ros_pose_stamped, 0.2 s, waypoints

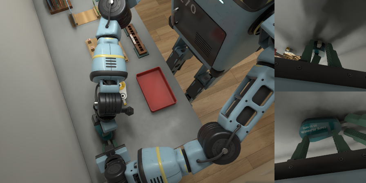R 540 88 47, 26 -3 -96, 14 99 0, 58. L 552 164 24, -10 -63 -77, 99 -15 0, 32. Base. Camera 530 330 856, -21 -34 -92, -85 53 0
right_pose: {position: {x: 0.5403, y: 0.0878, z: 0.0468}, orientation: {x: 0.071, y: 0.988, z: -0.007, w: 0.135}}
right_gripper: {position: 0.0581}
left_pose: {position: {x: 0.5519, y: 0.1641, z: 0.0244}, orientation: {x: 0.715, y: 0.612, z: -0.256, w: 0.221}}
left_gripper: {position: 0.0316}
base: {forward: 0.0000, left: 0.0000, turn_left: 0.000}

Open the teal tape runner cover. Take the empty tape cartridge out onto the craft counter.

right_pose: {position: {x: 0.5403, y: 0.0878, z: 0.0428}, orientation: {x: 0.071, y: 0.988, z: -0.007, w: 0.134}}
left_pose: {position: {x: 0.5511, y: 0.1631, z: 0.0220}, orientation: {x: 0.714, y: 0.613, z: -0.256, w: 0.220}}
base: {forward: -0.0001, left: 0.0000, turn_left: 0.000}
